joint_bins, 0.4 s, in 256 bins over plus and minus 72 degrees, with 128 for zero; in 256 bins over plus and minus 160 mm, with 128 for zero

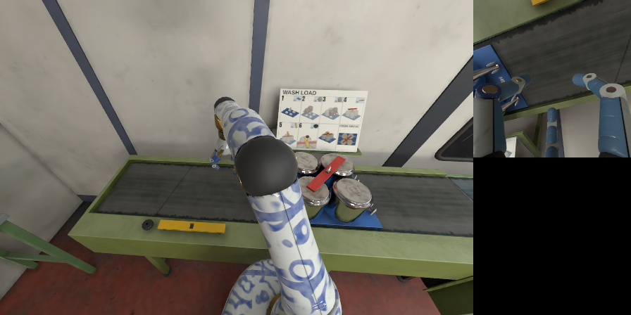R joints -44 30 -27 80 13 73 -26, 518 218 202, 0 0 -100, 75 67 0, 76, tips 0 -46 146, 40 23 146, -40 23 146. Torso joints 581. Base. Camera 23 156 705, 73 4 -68, 6 -100 0

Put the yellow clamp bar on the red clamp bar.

112 123 126 147 128 114 160 137 128 128 128 128 128 128 128 128 128 128 128 128 128
